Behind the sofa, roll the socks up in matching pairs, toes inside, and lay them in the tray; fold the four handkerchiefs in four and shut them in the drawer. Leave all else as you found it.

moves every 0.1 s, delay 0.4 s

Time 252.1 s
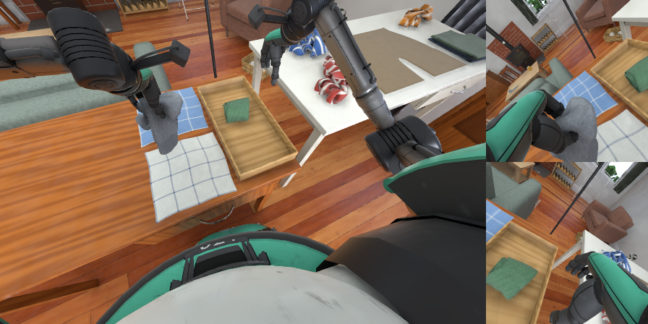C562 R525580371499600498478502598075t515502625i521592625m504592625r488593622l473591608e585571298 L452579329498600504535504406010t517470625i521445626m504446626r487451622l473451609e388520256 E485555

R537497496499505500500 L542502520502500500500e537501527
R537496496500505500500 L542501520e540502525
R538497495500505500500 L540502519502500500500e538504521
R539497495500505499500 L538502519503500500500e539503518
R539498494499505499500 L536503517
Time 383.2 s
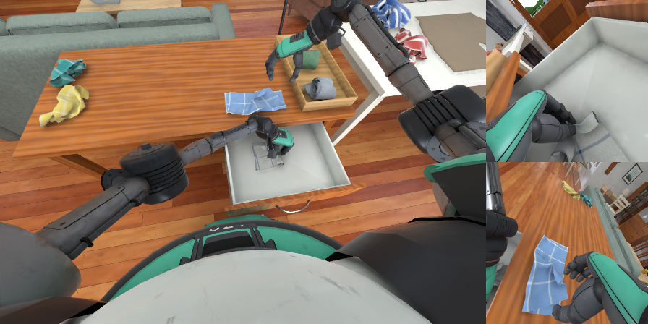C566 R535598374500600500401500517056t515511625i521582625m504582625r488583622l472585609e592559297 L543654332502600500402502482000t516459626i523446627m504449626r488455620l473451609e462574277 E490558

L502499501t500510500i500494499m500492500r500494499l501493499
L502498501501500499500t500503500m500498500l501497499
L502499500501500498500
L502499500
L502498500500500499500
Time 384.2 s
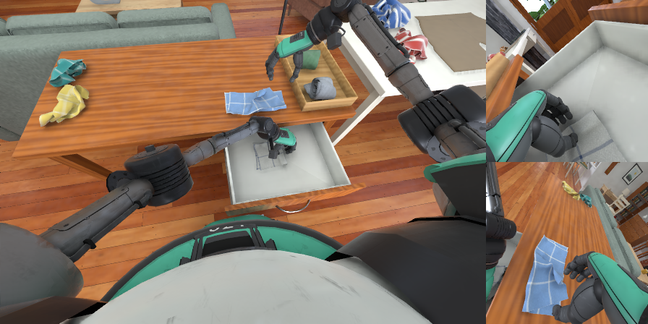C566 R535598374500600500401500517056t515511625i521582625m504582625r488583622l472585609e592559297 L546654332506600501402506482024t515473624i521433625m504434625r487433621l472432609e464575276 E490558

hold
L500500500
hold
L500498500
L499491498
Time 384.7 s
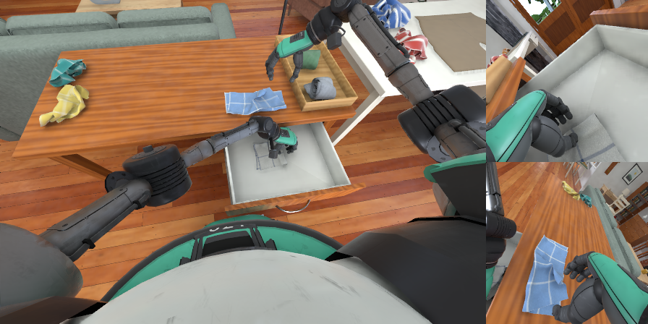C566 R535598374500600500401500517056t515511625i521582625m504582625r488583622l472585609e592559297 L547652332508600501402509482024t515473624i521433625m504434625r487433621l472432609e463575276 E490558

L498484497500500501500
L498481496500500502500e482494509
L498480495e483492509
L497480495500500501500
L498481496500500501500
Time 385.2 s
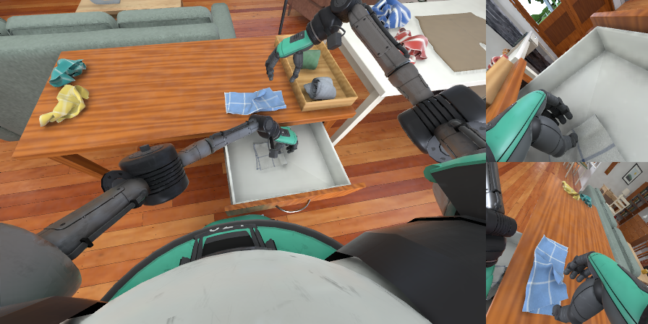C566 R535598374500600500401500517056t515511625i521582625m504582625r488583622l472585609e592559297 L547650332508600501402508482024t515473624i521433625m504434625r487433621l472432609e462575277 E490558

L499489497
hold
L500499500
hold
R500499500500501500500 L499496499
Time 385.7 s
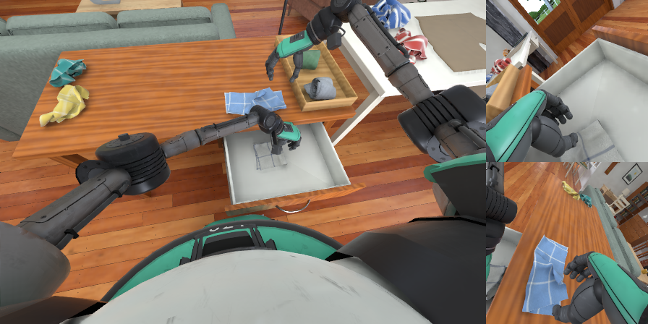C566 R535598374500600500401500517056t515511625i521582625m504582625r488583622l472585609e592559297 L546640330506600502402506482024t515473624i521433625m504434625r487433621l472432609e453572281 E490558

R502499501500503500500 L494479495499496501500
R504499501500506500500 L489462491499493502500
R504499501500507500500 L484456491500491502500
R504499500500507500500 L482458493499491501500
R505499500500508500500 L480464495499490501500
R506500500500508500500 L478469497499488501500
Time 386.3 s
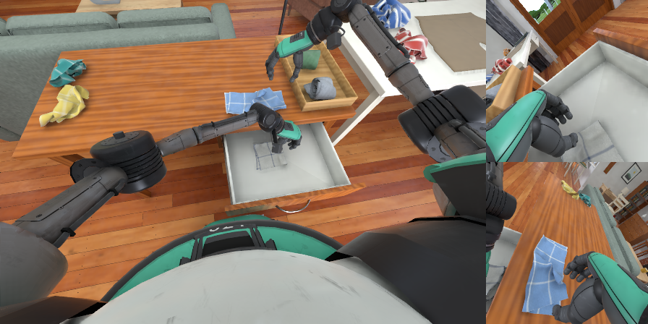C566 R535598374500600500402500519056t515511625i521582625m504582625r488583622l472585609e593559297 L545636329505600501402505480024t515473624i521433625m504434625r487433621l472432609e450571282 E490558

R506501500500509500500 L474473500499485502500e473489501
R506501500500510500500e511498493 L470475504499484502500e474488500
R506502498500510500500 L467478508499483501500
R506502498500509500500 L465479512499483501500
R506504497500509500500 L463483515499483501500
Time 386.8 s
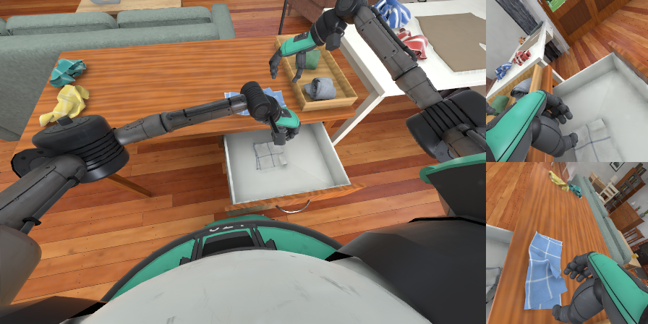C566 R538597374500600500405500532056t515511625i521582625m504582625r488583622l472585609e596559294 L535616326503600501407504462024t515473624i521433625m504434625r487433621l472432609e433565284 E490558

R506503497501510500500 L463486517499483502500
R506504496500510500500 L465491517499483502500
R506503496500510500500 L467495518499483501500
R505503496500511500500 L468498520499483501500
R505503495500512500500 L469499523500483501500
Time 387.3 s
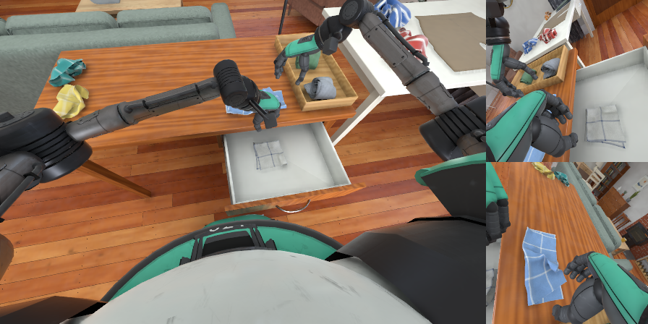C566 R541598374500600500413500549056t515511625i521582625m504582625r488583622l472585609e601559290 L517604331501600501424502436024t515473624i521433625m504434625r487433621l472432609e420560282 E490558

R505504494500512501500 L470500525500483500500e493495498
R505503493500512501500 L470501527500483500500
R504503492500512500500 L471499530501483501500
R503503492500511500500 L473500530500484501500
R502502495 L483499519500490500500
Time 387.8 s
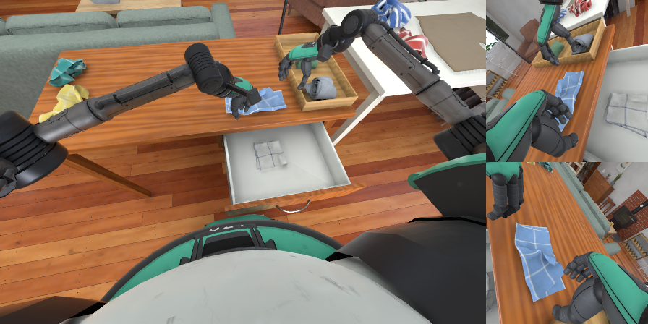C566 R544600372501600500424500565056t515511625i521582625m504582625r488583622l472585609e606558285 L499601341500600500447499415024t515473624i521433625m504434625r487433621l472432609e412559279 E490558

R501501498500502500500
L500500500
hold
R499499500500499500500t500503500i500497500m500497500r500497500l500497500 L500500499
R495500500500493500500t500505500i500495500m500495500r500495500l500495500 L495499499
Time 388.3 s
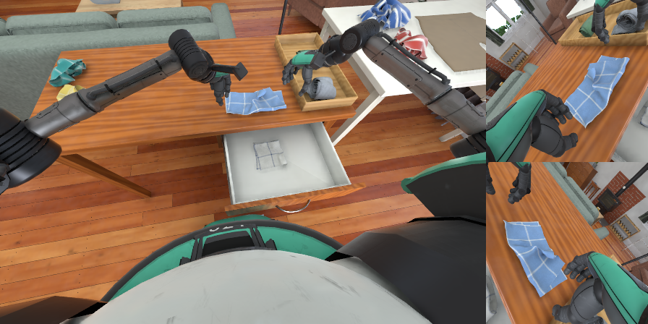C566 R546602368500600500438500578056t515511625i521582625m504582625r488583622l472585609e611557281 L485602355500600499473499404024t515473624i521433625m504434625r487433621l472432609e411557279 E490558

R490500500500486500500 L490498499
R486501500500483499500i500499500m500499500 L486497498500499500500
R485501500500483499500t501509499i500495500m500498500 L485497498
R485501500500483500500t500502500i500499500m500499500 L484497499501499500500
R484502500500483500500t500499500 L484497499
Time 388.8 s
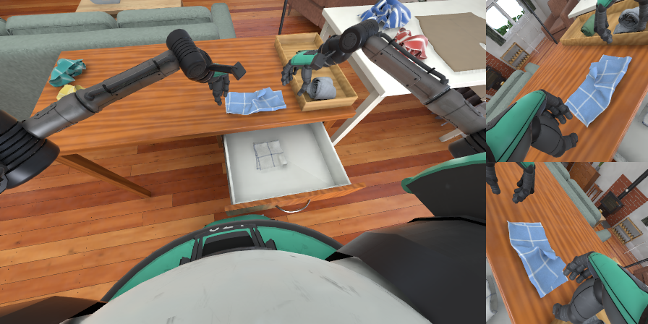C566 R545602368500600500433500574050t515514625i521579625m504579625r488579622l472581609e610558281 L484602355500600500473499404024t515473624i521433625m504434625r487433621l472432609e410557278 E490558

R483503501500483500500m500501500 L484498499500499500500
R483504500500483500500 L483499499
R482504500500483500500 L482499499
R482504500500483500500 L482498499500499500500e489494493
R481504501500483500500 L482499500
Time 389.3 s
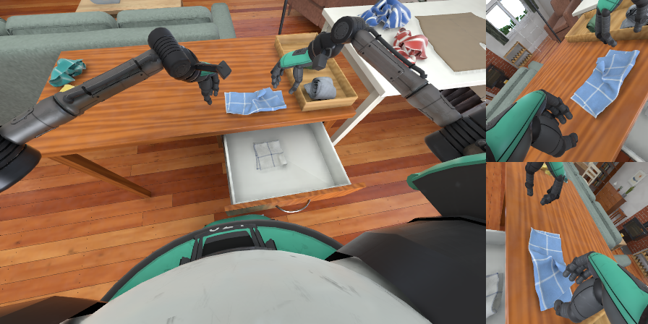C566 R538603368500600500415500552043t515519624i521576625m504577625r488578622l472580609e604560287 L477600354500600501474500403024t515473624i521433625m504434625r487433621l472432609e405556275 E490558

R481505501500483500500 L481499500
R480509501500484500500 L480500500
R479513501500484500500 L479499501
R477516501500483500500 L478500502
R478516501500484500500 L479500502
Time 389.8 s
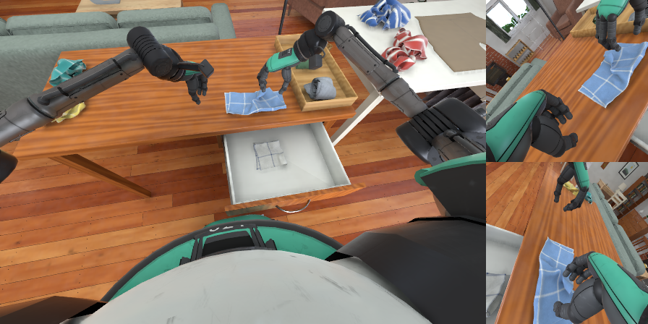C566 R527606368500600500402500520046t515516624i521577625m504578625r488578622l472580609e594563294 L466600354500600500476500403024t515473624i521433625m504434625r487433621l472432609e399555271 E490558

R486511500500490500500 L486500501
hold
hold
hold
R500500500
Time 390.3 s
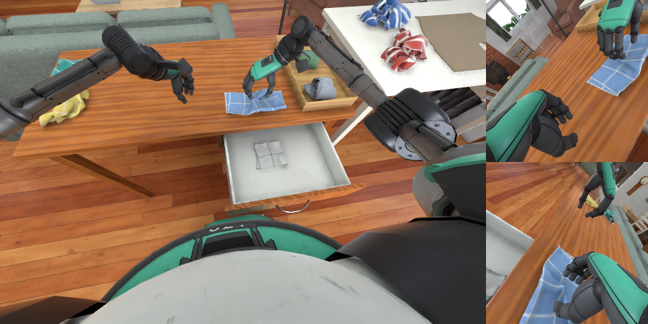C566 R517613369500600500400500492046t515516624i521577625m504578625r488578622l472580609e580564301 L456600354500600500476500403024t515473624i521433625m504434625r487433621l472432609e394554266 E490558

hold
R500503500
R500509500
R500515500
R500516501500500499500
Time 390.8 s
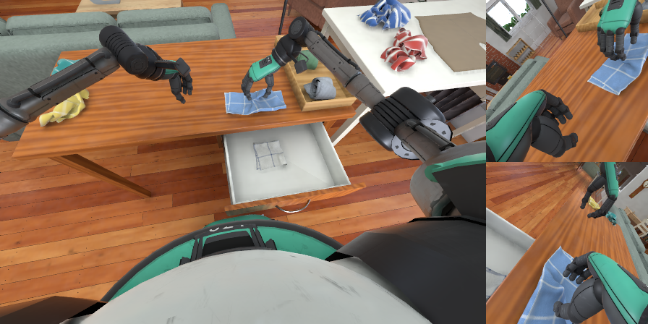C566 R515614369500600500401500489046t515516624i521577625m504578625r488578622l472580609e578564301 L455600354500600500476500403024t515473624i521433625m504434625r487433621l472432609e394553265 E490558

R500512501
hold
hold
hold
hold
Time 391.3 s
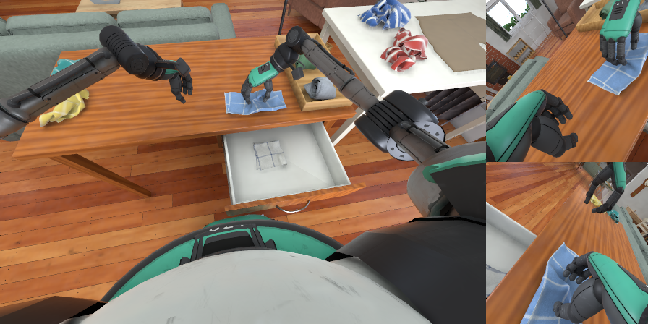C566 R515620369501600500401501489046t515516624i521577625m504578625r488578622l472580609e577565301 L455600354500600500476500403024t515473624i521433625m504434625r487433621l472432609e394553265 E490558

R500500500
R500502500
R500503499
R500503499
R500503500
R500504500
R500504500
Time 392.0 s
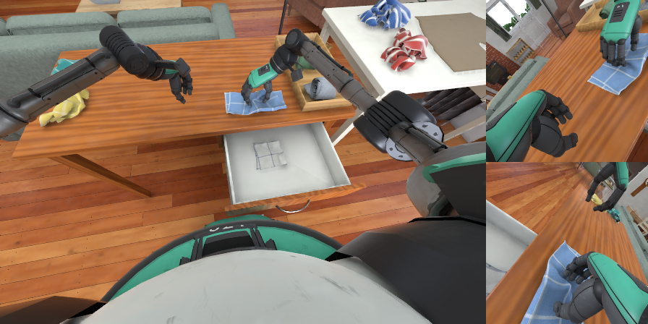C566 R515621369501600500401501489046t515516624i521577625m504578625r488578622l472580609e576566301 L455600354500600500476500403024t515473624i521433625m504434625r487433621l472432609e394553265 E490558

R500504500
R500505500
Ri499501500
Rt500501500
hold
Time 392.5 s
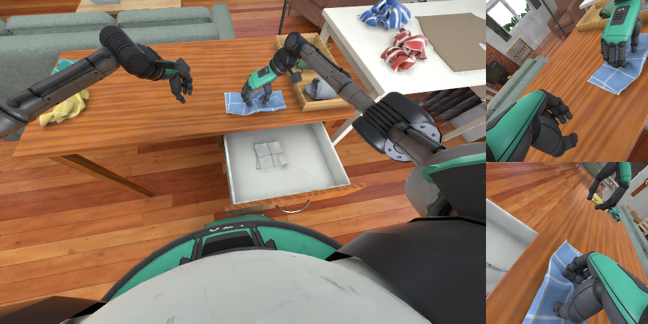C566 R515622369500600500401500489046t515516624i521577625m504578625r488578622l472580609e575566301 L455600354500600500476500403024t515473624i521433625m504434625r487433621l472432609e394553265 E490558

Ri500502501
Rt500504500i500498501m500498501r500497500l500497500
Rt500506500i500496500m500496500r500495500l500495500
R501504500i500495500m500495500r500495500
Rt500505500i500494500m500495500r500495500l500495500
Rt500505500m500495500r500495500l500495500
Rt500505500i500495500m500495500r500495500l500495500
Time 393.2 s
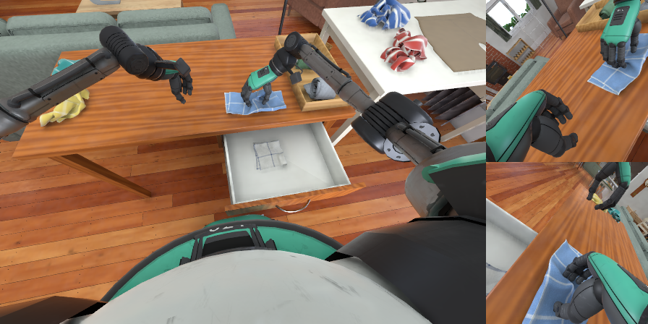C565 R515622369500600500401500489044t515517624i521576626m504576625r488577622l472579609e575566301 L455600354500600500476500403024t515473624i521433625m504434625r487433621l472432609e394554266 E490558

Rt500505500i500494500m500495500r500495500l500495500
Rt500505500i500494500m500495500r500495500l500495500
Rt500505500i500494500m500495500r500495500l500495500
Rt500506500i500493500m500495500r500495500l500495500
Rt500506500i500493500m500495500r500495500l500494500
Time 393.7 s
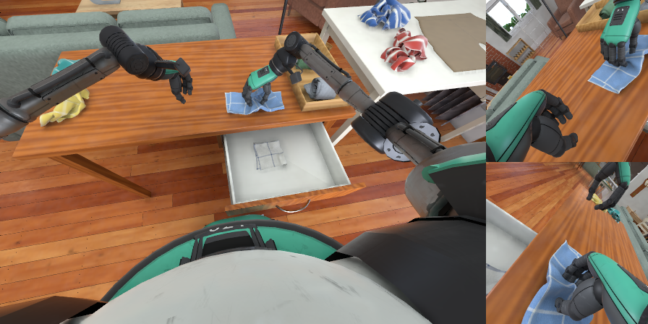C565 R515622369500600500401500489032t515523625i521570626m504569625r488569622l472571609e575566301 L455600354500600500476500403024t515473624i521433625m504434625r487433621l472432609e394554266 E490558

Rt500506500i500493500m500495500r500495500l500494500
Rt500506500i500493500m500495500r500495500l500494500
Rt500506499i500493499m500495500r500495500l500494500
Rt500507499i500492499m500495500r500494500l500494500
Rt500506499i500492499m500495500r500494500l500494500
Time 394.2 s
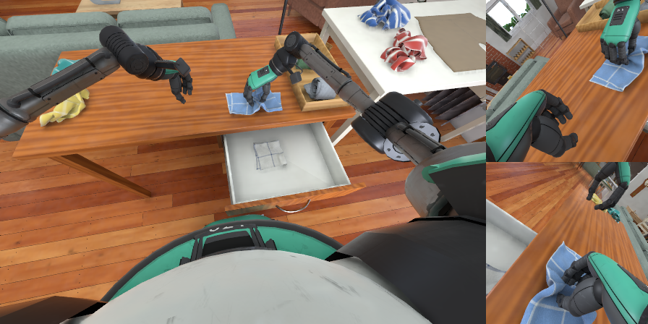C565 R515622369500600500401500489017t515530625i521562626m504561625r488561622l472563609e575566301 L455600354500600500476500403024t515473624i521433625m504434625r487433621l472432609e394554266 E490558

Rt500505500m500495500r500494500l500494500
Rt500505500i500499500m500495500r500494500l500494500
Rt500506499i500500499m500494499
R502505499t500503499i500497499m500498499
Rt502514496i499490497m500496498
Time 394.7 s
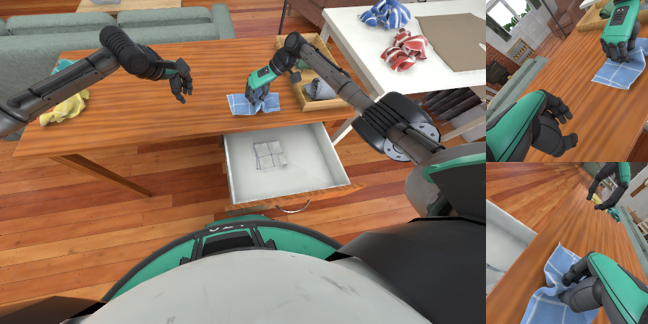C565 R515622369500600500401500489002t515537624i521554626m504554626r488553622l472554609e575566301 L455600354500600500476500403024t515473624i521433625m504434625r487433621l472432609e394554266 E490558

Rt503524490i499484494m500493496
Rt504531486i498481492m501491495
R501504499
R501504499
hold
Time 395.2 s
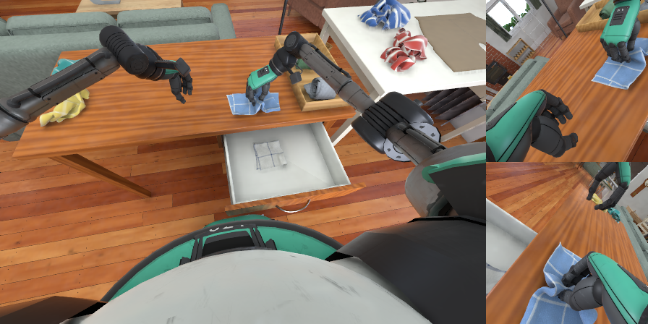C565 R515622369500600500401500489000t514538625i521553626m504552626r488548622l472549609e575566301 L455600354500600500476500403024t515473624i521433625m504434625r487433621l472432609e394554266 E490558

hold
hold
hold
R501505499
hold
hold
R501504499
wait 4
R501505499
hold
R501504499
hold
hold
R501497499500500500500t504528487i495487494
R501493498t504526489m500491496
R501489498t504525489i497487494
R501487498t506524490
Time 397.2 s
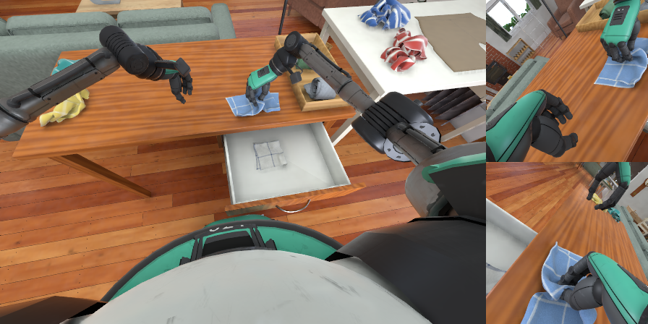C565 R515622369500600500401500489000t514538625i524550625m505553626r488548622l472549609e575566301 L455600354500600500476500403024t515473624i521433625m504434625r487433621l472432609e394554266 E490558

R501486499t507523491i503486495
R500487499i501487495m500491496
R500492500
hold
Rt506522491m500492496
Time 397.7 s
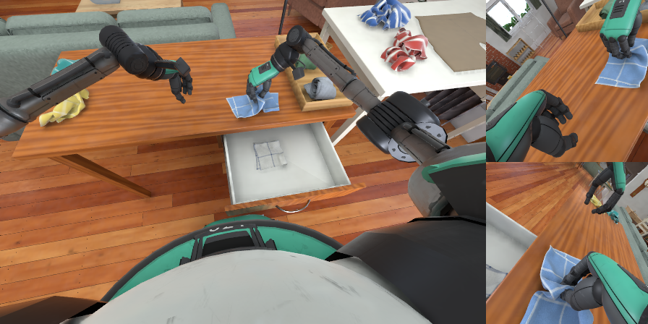C566 R516617368500600500401500489000t511539624i520551626m505553626r488548622l472549609e577566301 L455600354500600500476500403024t515473624i521433625m504434625r487433621l472432609e394553265 E490558

hold
R500498499
R501491499
R502483498499499500500
R503478498
R503478497500499500500
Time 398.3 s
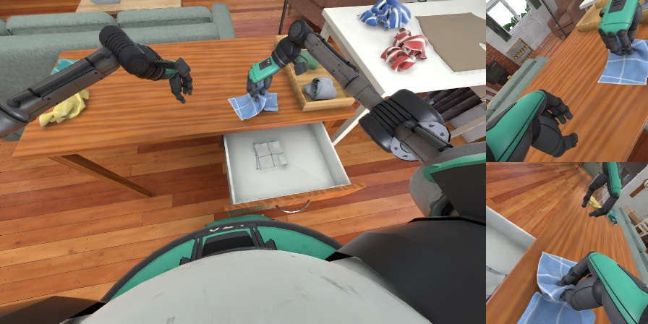C566 R516615368500600500401500489000t511539624i522549625m504553626r488548622l472549609e578565301 L455600354500600500476500403024t515473624i521433625m504434625r487433621l472432609e394553265 E490558

R502478497
R502478498500499501500
R503478498
R502479498
R502479498499499500500
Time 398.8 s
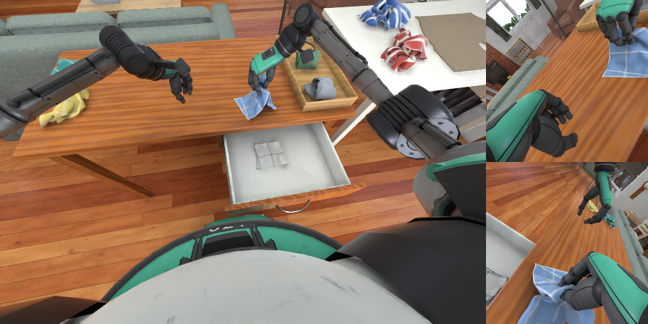C566 R517606368500600500401500488000t511539624i522549625m504553626r488548622l472549609e580563301 L455600354500600500476500403024t515473624i521433625m504434625r487433621l472432609e394553265 E490558

R502478497
R502478497500499500500
R502480498
R502487499
hold
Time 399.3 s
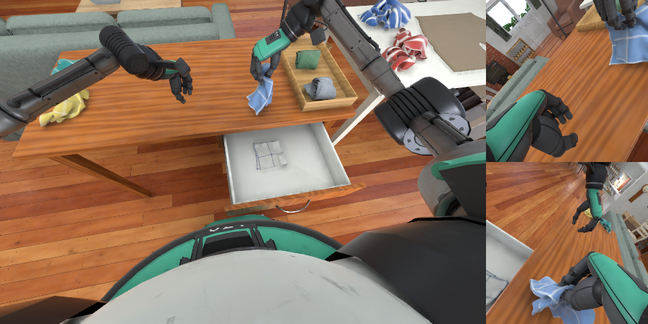C566 R518594366500600499401499487000t511539624i522549625m504553626r488548622l472549609e582560302 L455600354500600500476500403024t515473624i521433625m504434625r487433621l472432609e394553265 E490558

hold
hold
hold
hold
hold
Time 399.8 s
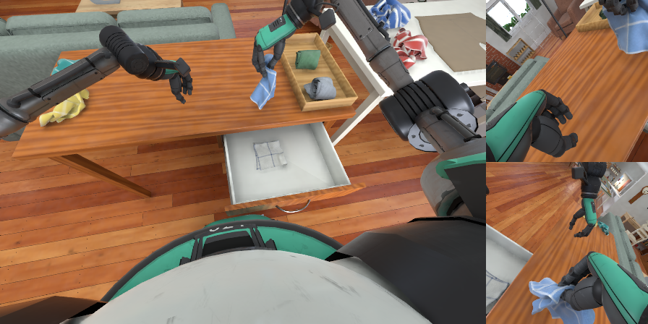C566 R519587366500600500401500486000t511539624i522549625m504553626r488548622l472549609e583557303 L455600354500600500476500403024t515473624i521433625m504434625r487433621l472432609e394553265 E490558

hold
hold
hold
hold
hold
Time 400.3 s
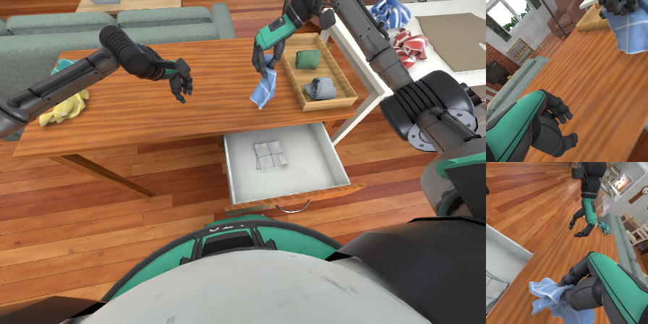C566 R519587366500600499401500486000t511539624i522549625m504553626r488548622l472549609e583557303 L455600354500600500476500403024t515473624i521433625m504434625r487433621l472432609e394553265 E490558

hold
hold
hold
hold
R511499493500506499500e518500491
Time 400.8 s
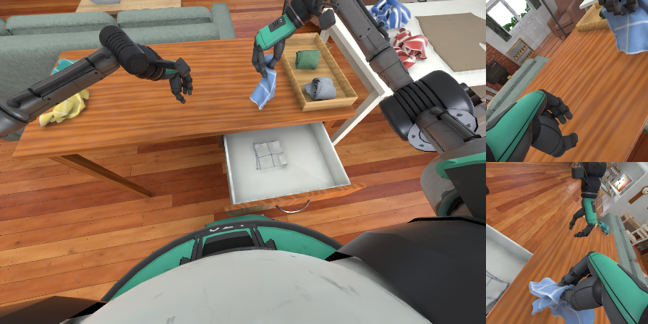C566 R519587366500600499401500486000t511539624i522549625m504553626r488548622l472549609e583557303 L455600354500600500476500403024t515473624i521433625m504434625r487433621l472432609e394553265 E490558

R521499486500513499500
R527500482500516499500
R526500482500517499500
R524499482499517498500
R523500481499516498500
R523500481499516499500
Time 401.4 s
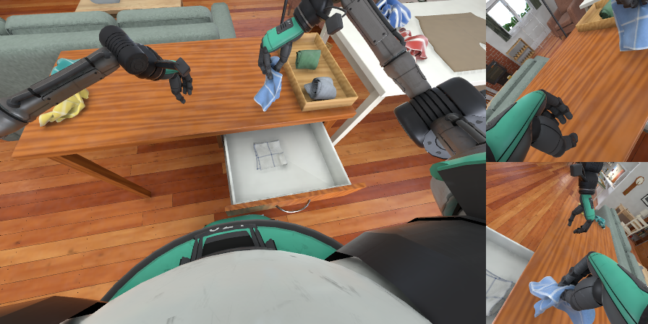C566 R523587363501600500400501495000t511539624i522549625m504553626r488548622l472549609e590557299 L455600354500600500476500403024t515473624i521433625m504434625r487433621l472432609e394553265 E490558

R522500481499517499500
R521500481499517499500
R520500480500516499500
R519500479499516498500
R518501479498516498500
